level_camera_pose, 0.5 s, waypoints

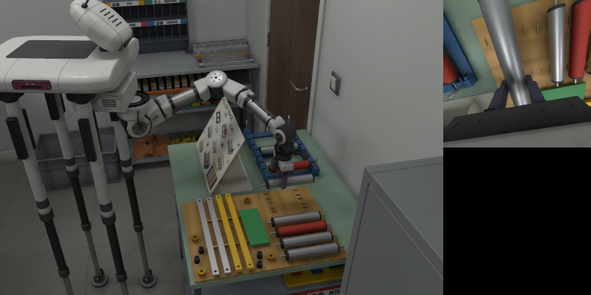R 221 1048 1368, 0 100 0, 19 0 -98, 37. Base. Camera 1169, -1 54 84, 100 2 0
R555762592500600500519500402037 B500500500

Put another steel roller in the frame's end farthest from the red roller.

R552756640500600500519500402027
